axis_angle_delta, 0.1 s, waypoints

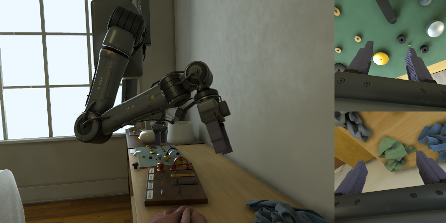R 284 -480 288, 21 -39 -90, 42 86 -27, 94. L 183 531 96, 0 0 -100, -56 -83 0, 62. Base. Camera 87 -1114 448, 9 99 -9, 100 -9 -3

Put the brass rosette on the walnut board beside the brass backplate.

right position: 0.0 0.0 0.0; rotation: 0.94 -0.35 0.07 0.3
left position: -3.7 3.2 -0.6; rotation: 0.01 0.01 1.00 11.0
base: 0.0 0.0 0.0
